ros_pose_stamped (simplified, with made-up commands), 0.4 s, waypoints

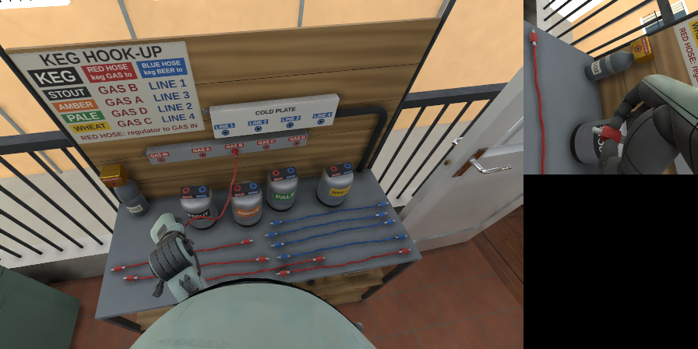R 467 208 225, 36 -27 -89, 66 75 5, 4, tips 22 39 128, 25 71 129, 8 54 75, -14 51 67. Base. Camera 105 -7 953, 63 -5 -78, -9 -100 0
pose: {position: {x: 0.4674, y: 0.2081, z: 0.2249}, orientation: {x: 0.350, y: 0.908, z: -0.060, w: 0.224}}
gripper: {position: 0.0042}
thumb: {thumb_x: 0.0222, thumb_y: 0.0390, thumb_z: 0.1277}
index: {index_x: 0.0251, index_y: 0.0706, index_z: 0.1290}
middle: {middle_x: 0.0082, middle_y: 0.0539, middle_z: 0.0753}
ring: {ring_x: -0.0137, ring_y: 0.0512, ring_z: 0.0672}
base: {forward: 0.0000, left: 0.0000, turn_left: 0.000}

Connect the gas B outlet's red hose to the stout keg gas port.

pose: {position: {x: 0.5593, y: 0.2115, z: 0.3107}, orientation: {x: 0.342, y: 0.832, z: -0.145, w: 0.413}}
gripper: {position: 0.0000}
thumb: {thumb_x: 0.0240, thumb_y: 0.0494, thumb_z: 0.1227}
index: {index_x: 0.0262, index_y: 0.0618, index_z: 0.1253}
middle: {middle_x: 0.0082, middle_y: 0.0540, middle_z: 0.0751}
ring: {ring_x: -0.0136, ring_y: 0.0513, ring_z: 0.0671}
base: {forward: -0.0001, left: 0.0000, turn_left: 0.000}
